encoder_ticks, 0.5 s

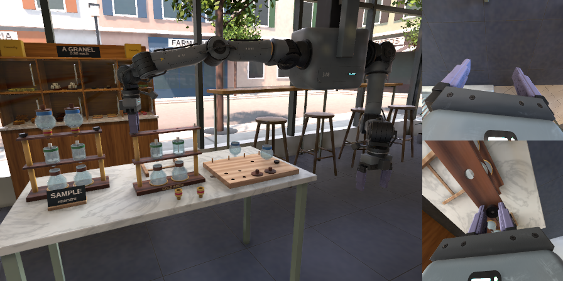R joints -47 99 -28 24 -42 67 155, 107 -918 986, 0 0 -100, 99 -11 0, 28. L joints 9 -7 -39 89 -1 -101 41, 389 -49 772, 0 0 -100, 0 100 0, 94. Torso joints 429. Base. Camera 1110 -818 1181, -95 20 -25, 21 98 -2
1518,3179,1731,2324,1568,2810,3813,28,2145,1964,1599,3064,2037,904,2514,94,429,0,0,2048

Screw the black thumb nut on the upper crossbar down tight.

1585,3184,1663,2349,1590,2800,3398,43,2146,1965,1599,3064,2037,903,2514,94,429,0,0,2048
